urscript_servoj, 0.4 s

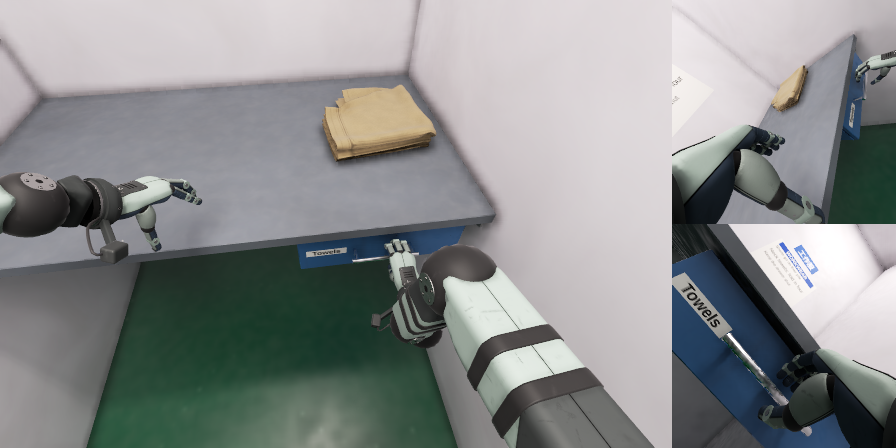R joints 87 -19 1 82 37 82 35, 604 -76 724, 76 18 -62, 60 15 78, 38, tips 13 14 105, 18 65 105, 3 64 105, -11 65 102. L joints 169 80 26 125 50 0 -68, 467 309 967, 20 -7 -98, -91 37 -21, 81, tips 13 11 103, 18 -88 105, 3 -90 106, -11 -90 102. Torso joints 644. Base. Head 6 49. Camera 132 10 1374, 66 6 -75, 10 -100 0
servoj([1.5263, -0.3236, 0.0109, 1.4337, 0.6485, 1.4305, 0.6118]) # right
rq_move(134) # right
set_thumb([0.013, 0.014, 0.105]) # right
set_index([0.018, 0.065, 0.105]) # right
set_middle([0.003, 0.064, 0.105]) # right
set_ring([-0.011, 0.065, 0.102]) # right
servoj([2.9568, 1.4007, 0.4552, 2.1741, 0.8781, 0.0058, -1.1954]) # left
rq_move(0) # left
set_thumb([0.013, 0.011, 0.103]) # left
set_index([0.018, -0.088, 0.105]) # left
set_middle([0.003, -0.090, 0.106]) # left
set_ring([-0.011, -0.090, 0.102]) # left
set_torso([0.644])
set_base([0.000, 0.000, 0.0000])
set_head([0.0978, 0.8491])

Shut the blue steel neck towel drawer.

servoj([1.5948, -0.2314, 0.1555, 1.6051, 0.7321, 1.5586, 0.5736]) # right
rq_move(136) # right
set_thumb([0.013, 0.013, 0.104]) # right
set_thumb([0.013, 0.011, 0.104]) # left
set_index([0.018, -0.089, 0.105]) # left
set_middle([0.003, -0.089, 0.105]) # left
